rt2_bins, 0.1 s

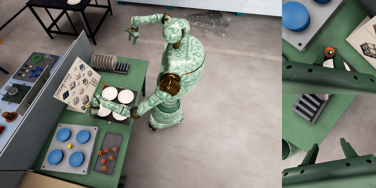R 473 -356 219, 24 11 -96, 76 -64 11, 63. L 637 419 108, 44 29 -85, 53 -85 -1, 22. Base. Camera 133 708 1127, 12 -47 -87, -98 -21 -2

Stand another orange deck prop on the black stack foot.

0 128 128 128 128 128 128 109 132 124 122 128 129 127 225 128 128 128
